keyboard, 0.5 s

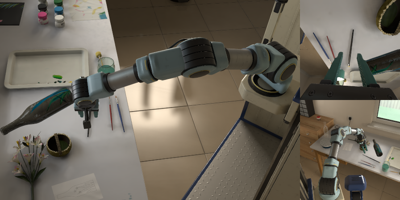R -157 1088 966, -2 91 42, -100 -1 -4, 40. Camera 1923, 4 72 69, 100 -6 0

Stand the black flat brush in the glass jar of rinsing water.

> a6 f43 w40 x16
